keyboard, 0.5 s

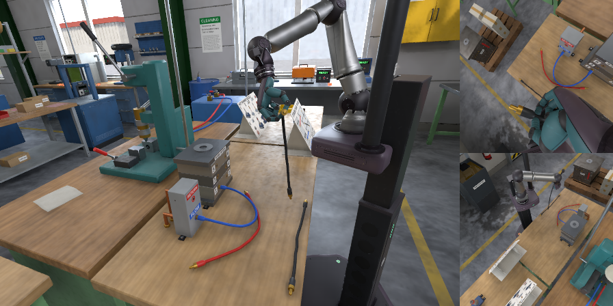R 158 217 719, 69 53 -49, -64 77 -8, 0, tips 18 34 107, 19 54 108, 6 45 63, -10 43 56, -22 42 51. Base. Camera 664, -3 42 91, 100 6 0

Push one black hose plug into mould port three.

-
